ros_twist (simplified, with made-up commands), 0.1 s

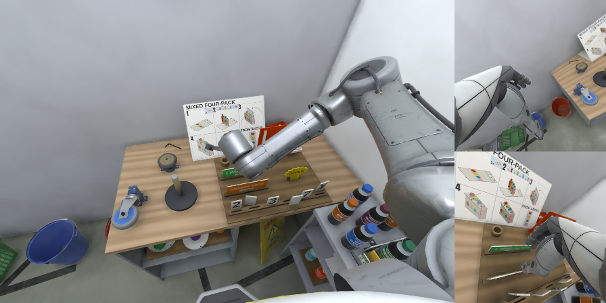R 572 -159 1026, -1 -1 -100, 82 -58 0, 41, tips 14 22 134, 25 79 136, 7 79 136, -11 80 131. L 419 530 1414, 0 0 -100, -100 0 0, 104, tips 9 10 133, 25 -112 135, 7 -113 135, -11 -113 131. Base. Head -12 48. Camera 132 -13 1608, 65 -14 -75, -21 -98 0

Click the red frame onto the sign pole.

right_twist: {linear: {x: 0.099, y: -0.161, z: 0.050}, angular: {x: 0.03, y: 0.00, z: 0.39}}
right_gripper: {position: 0.041}
right_thumb: {thumb_x: 0.000, thumb_y: 0.000, thumb_z: 0.000}
right_index: {index_x: 0.000, index_y: 0.000, index_z: 0.000}
right_middle: {middle_x: 0.000, middle_y: 0.000, middle_z: 0.000}
right_ring: {ring_x: 0.000, ring_y: 0.000, ring_z: 0.000}
left_twist: {linear: {x: 0.000, y: 0.000, z: 0.000}, angular: {x: 0.00, y: 0.00, z: 0.00}}
left_gripper: {position: 0.104}
left_thumb: {thumb_x: 0.000, thumb_y: 0.000, thumb_z: 0.000}
left_index: {index_x: 0.000, index_y: 0.000, index_z: 0.000}
left_middle: {middle_x: 0.000, middle_y: 0.000, middle_z: 0.000}
left_ring: {ring_x: 0.000, ring_y: 0.000, ring_z: 0.000}
cmd_vel: {linear: {x: 0.000, y: 0.000}, angular: {z: 0.00}}
head: {pan: 0.00, tilt: 0.00}
